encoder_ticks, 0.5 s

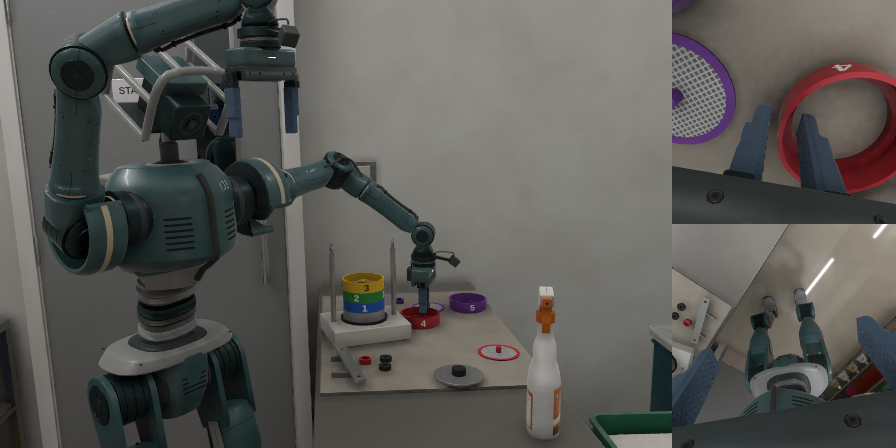R joints 156 8 -129 63 -24 106 -140, 408 -84 572, 0 0 -100, 0 -100 0, 110. L joints 47 102 -88 81 107 -52 -6, 225 662 41, 0 0 -100, 35 -94 0, 23. Torso joints 489. Base. Camera 1156 -792 601, -64 75 -18, 76 64 -3
3826,2143,579,2761,1770,3258,455,110,2584,3203,1044,2966,3271,1455,1979,23,489,0,0,2048

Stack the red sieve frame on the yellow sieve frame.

3826,2143,579,2761,1770,3258,455,110,2579,3194,1034,2957,3275,1468,1975,0,489,0,0,2048
